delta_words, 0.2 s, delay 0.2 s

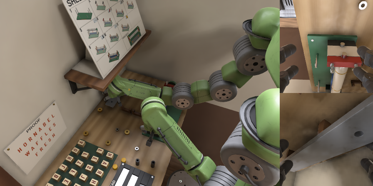R -128 825 810, -13 82 55, -95 6 -32, 109, tips 18 -63 147, 18 63 147, -18 63 147, -18 -63 147. L 92 719 480, 15 94 32, -92 1 40, 89, tips 18 53 147, 18 -52 147, -18 -52 147, -18 52 147. Base. Camera 1678, 1 71 71, 100 -2 0

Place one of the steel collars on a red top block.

R left 13 down 1 near 36 tipaway 0 open 1t500500500i500500500m500500500r500500500 L left 1 close 1t500500500i500500500m500500500r500500500 B500500500
